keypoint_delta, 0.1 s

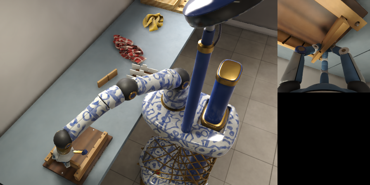R -362 1146 569, -22 97 13, -47 1 -88, 5, tips 0 -14 145, 5 7 143, -5 7 142. Base. Camera 1232, 0 76 65, 100 1 0

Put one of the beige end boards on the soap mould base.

R500505500506501511494501489t500526484i477483479m522483480 B500500500
